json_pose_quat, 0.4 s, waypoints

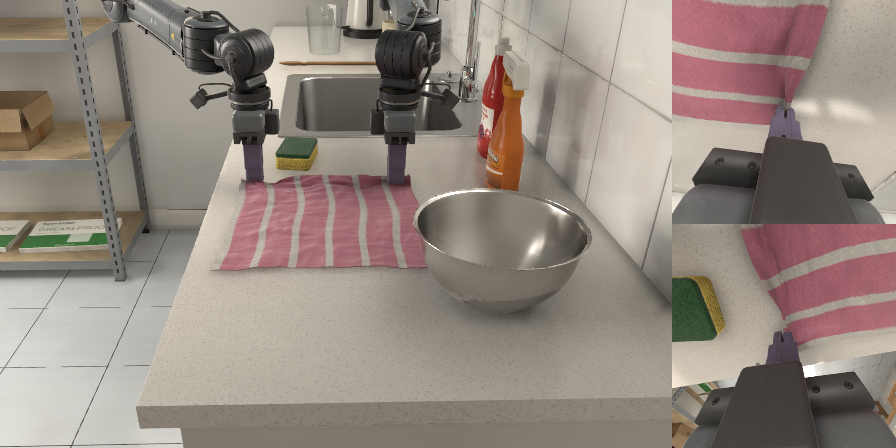R 309 -13 20, 2 0 -100, 100 -2 2, 2. L 315 232 20, 2 0 -100, -100 3 -2, 2. Camera 1312 104 444, -89 2 -46, 2 100 0
{"right": {"position": [0.309, -0.013, 0.020], "rotation": [0.005, 0.715, 0.699, 0.007], "gripper": 0.002}, "left": {"position": [0.315, 0.232, 0.020], "rotation": [0.005, -0.698, 0.716, -0.006], "gripper": 0.002}}

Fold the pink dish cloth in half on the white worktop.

{"right": {"position": [0.289, -0.013, 0.066], "rotation": [0.000, 0.715, 0.699, 0.000], "gripper": 0.001}, "left": {"position": [0.295, 0.233, 0.065], "rotation": [0.000, -0.697, 0.717, -0.002], "gripper": 0.000}}
